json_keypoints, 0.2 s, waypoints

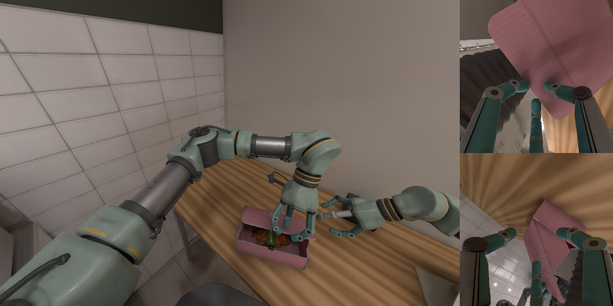R 546 -151 957, 10 71 -70, -99 -3 -16, 76, tips 0 -46 147, 40 23 147, -40 23 147. L 402 -19 1021, -30 9 -95, 95 3 -30, 31, tips 0 23 147, 20 -12 147, -20 -12 147. Base. Camera 109 32 1427, 79 32 -52, 38 -93 0
{"right": {"points": [534.6, -235.7, 1040.9, 593.4, -149.6, 964.9, 499.2, -152.0, 949.2], "thumb": [0.0, -45.5, 146.9], "index": [39.8, 22.9, 146.7], "middle": [-39.6, 23.2, 146.8]}, "left": {"points": [437.4, -29.2, 1135.2, 425.7, -18.1, 1013.6, 377.4, -19.4, 1028.6], "thumb": [0.0, 23.4, 146.6], "index": [20.1, -11.6, 146.5], "middle": [-19.8, -12.0, 146.8]}, "base": [0.0, 0.0, 0.000]}

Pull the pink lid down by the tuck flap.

{"right": {"points": [573.4, -206.6, 1041.3, 624.7, -116.5, 964.3, 532.6, -132.4, 943.7], "thumb": [0.0, -44.9, 146.8], "index": [39.4, 22.8, 146.6], "middle": [-40.0, 23.3, 146.9]}, "left": {"points": [437.6, -29.0, 1134.6, 425.5, -18.1, 1013.2, 378.1, -19.4, 1027.9], "thumb": [0.0, 23.7, 147.2], "index": [20.4, -9.8, 146.1], "middle": [-20.4, -11.5, 147.0]}, "base": [0.0, 0.1, 0.000]}
